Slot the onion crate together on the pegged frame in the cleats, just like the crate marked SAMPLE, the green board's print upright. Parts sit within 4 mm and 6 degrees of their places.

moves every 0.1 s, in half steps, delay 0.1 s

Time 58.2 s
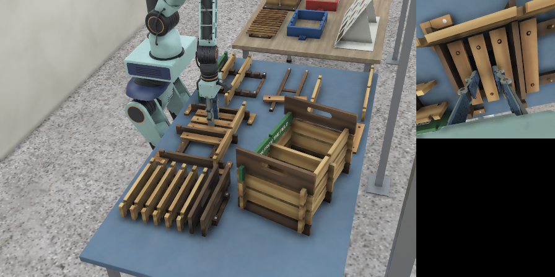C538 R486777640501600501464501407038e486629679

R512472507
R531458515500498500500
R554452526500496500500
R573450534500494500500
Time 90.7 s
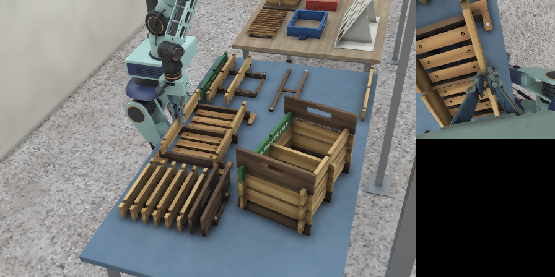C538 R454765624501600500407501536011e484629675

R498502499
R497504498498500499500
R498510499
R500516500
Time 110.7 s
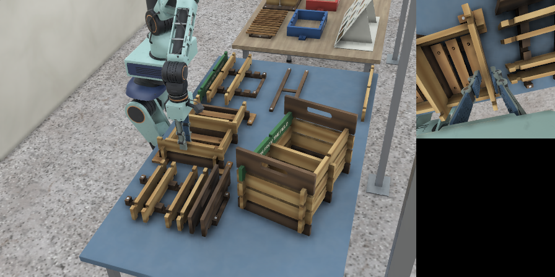C538 R462762585503600500464501407026e475638653

R486460476500528500500
R486480472500532500500
R485494469500534500500
R484500471502536501500
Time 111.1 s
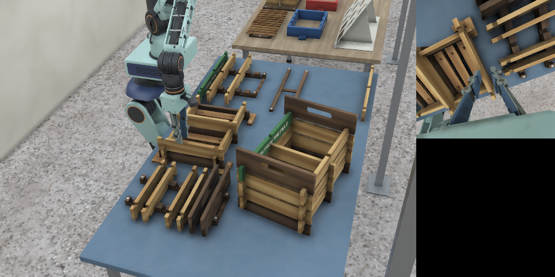C538 R460753580503600500448501415026e475637654

R483502470500536500500
R485504469499534502500
R484506471499534502500
R485506469498536499500
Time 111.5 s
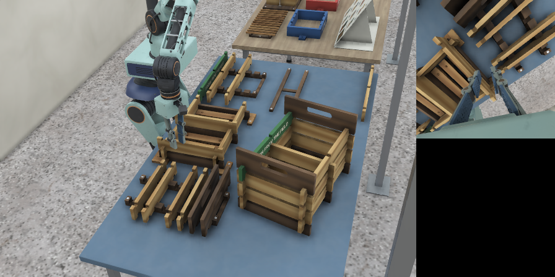C538 R457753573502600500427501432026e476642649

R484506468498536499500
R484506471500536500500
R484508471500536500500e505532475
R484508471500534500500
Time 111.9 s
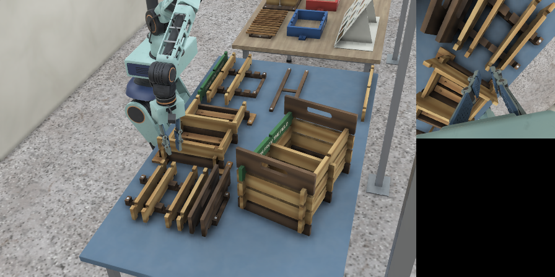C538 R453755566501600500411501455026e476648643

R485508469499534502500
R485508469499534502500
R485508469498536499500
R484508471498536499500
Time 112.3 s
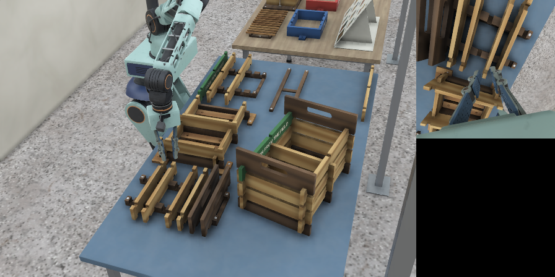C538 R450756560500600500402500480026e476655638

R483508470500536500500
R485508469500534500500
R485508469498534499500
R484508471498534499500
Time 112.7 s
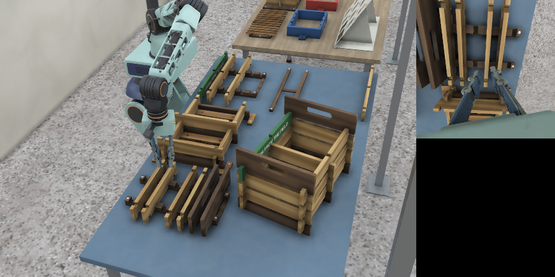C538 R446758553500600500400500507026e473662633

R484516471500532500500
R487530474500530500500
R490528481498522499500
R496514491
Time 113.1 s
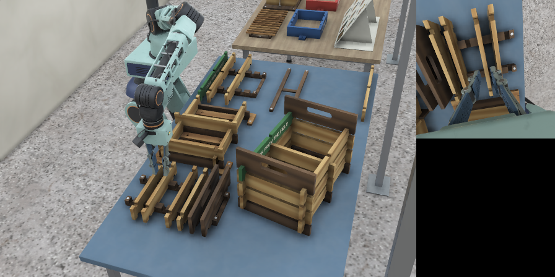C538 R443762547500600500405500532026e469669628

hold
R502500501499500502500
hold
hold
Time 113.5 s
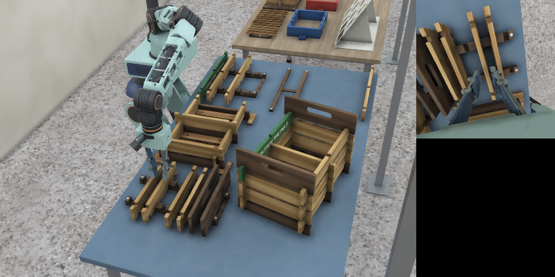C538 R443764546500600500407500536026e469671627

R498528499
R499556497e504536489
R499560497
R499540497
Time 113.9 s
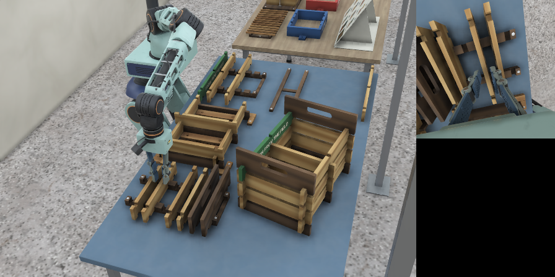C538 R443770546500600500407500536026e469674626

R499520502
hold
hold
hold
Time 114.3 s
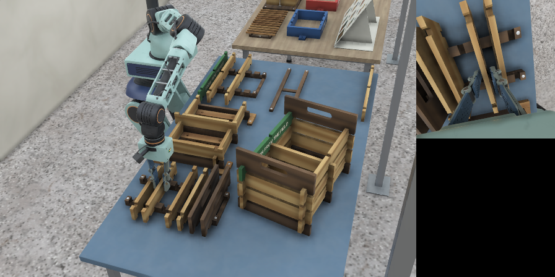C538 R443776546500600500407500536026e469677625

R500500500500500500474
hold
hold
hold
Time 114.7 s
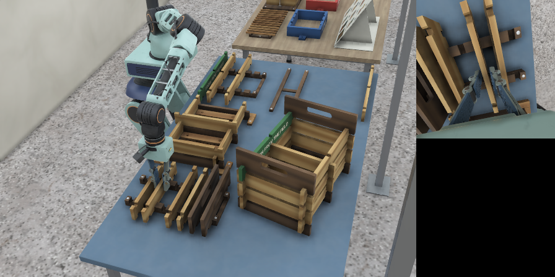C538 R443776546500600500407500536017e469677625

hold
hold
R498496499
R500476500
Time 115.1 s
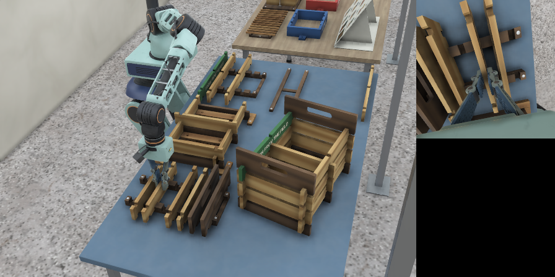C538 R443776546500600500407500536011e469677625

R501452503500498500500
R507430516500494500500
R512414527500488500500
R519410543502484501500
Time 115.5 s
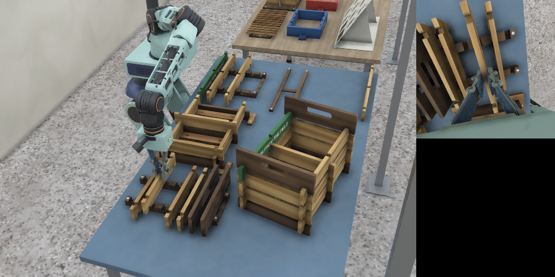C538 R444764548500600499406500533011e470671627

R524414555503480499500e530430549
R528424564503474499500
R530436572502470501500
R535458580502468501500
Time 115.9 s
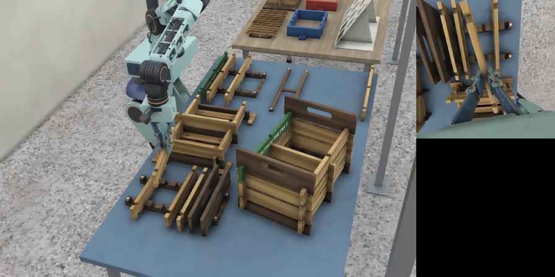C538 R449746560501600499401501516011e476654639

R538482583503466502500
R539496586503464502500
R539500589503464499500e515452571
R539500589503464499500
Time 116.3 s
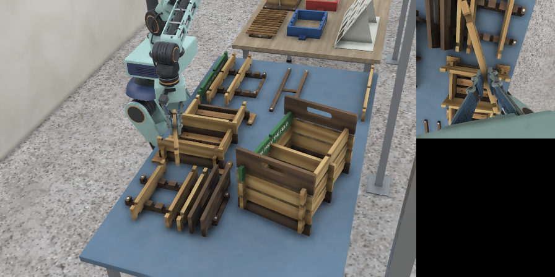C538 R457742578500600499401500489011e481640655

R540500584502464501500
R540500584502464501500
R539500586502466501500
R537502585503466499500
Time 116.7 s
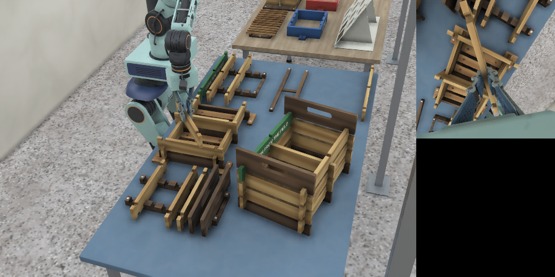C538 R466742597500600499407500463011e481629671

R539502586503464499500e477464565
R540500584502464501500e473468565
R540500587502464501500e465468563
R539502586501466498500e457470556
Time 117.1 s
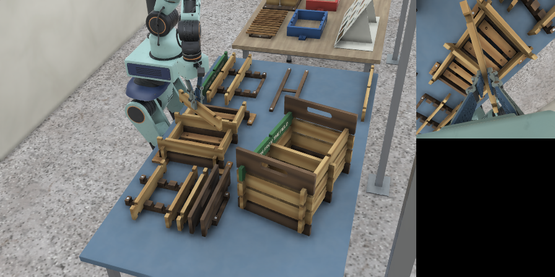C538 R474742617500600499421499439011e476621686

R539506586501466498500
R539510586502464501500
R540516584502464501500
R539532582503466499500
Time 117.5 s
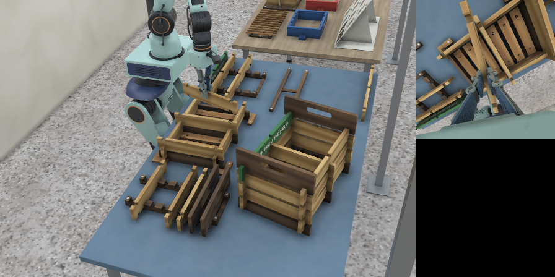C538 R483744636500600499440499420011e465615698

R535548580503468499500
R531554571501472498500
R527548559500476500500
R514528536500486500500
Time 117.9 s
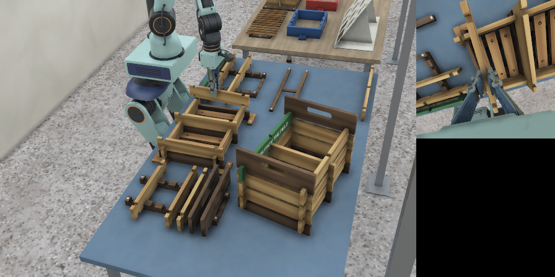C538 R490754652500600500460500408011e465614701

R505508512501496498500
R500498500
hold
hold
